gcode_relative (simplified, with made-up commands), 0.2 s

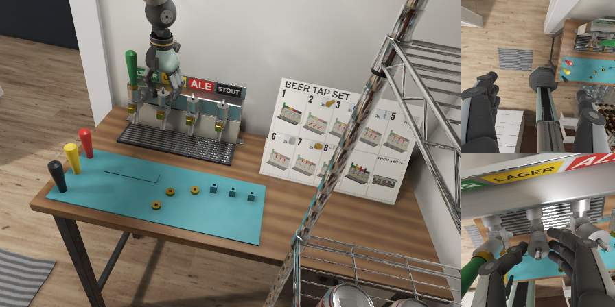R 647 -275 179, -1 0 -100, -9 -100 0, 33, tips 0 -26 145, 23 24 147, 0 25 147, -23 24 146. L 537 145 543, 0 0 -100, 0 -100 0, 126, tips 0 76 145, 23 -74 147, 0 -74 147, -23 -74 147. Base. Camera -111 -552 671, 75 5 -66, 17 -98 12

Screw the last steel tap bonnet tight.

T1 G91 G1 X0.1 Y0.2 Z-0.3 A0.0 B0.0 C-2.9 S17.3
T1 M100 (thumb) 0.0 2.1 0.0
T1 M100 (index) 0.0 -1.8 0.0
T1 M100 (middle) 0.0 2.9 -0.8
T1 M100 (ring) 0.0 -3.2 0.0
